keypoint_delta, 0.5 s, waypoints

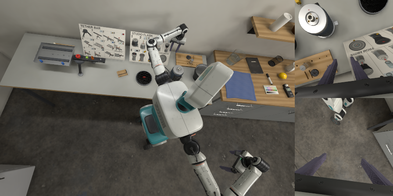R 695 963 -85, 0 100 0, 71 0 70, 128. L 390 1030 911, -1 100 0, -98 -1 22, 48. Base. Camera 1218, 12 93 35, 99 -12 0

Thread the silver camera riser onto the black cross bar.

R500499501500501499500501499 L497499500502501500502501500 B562495436
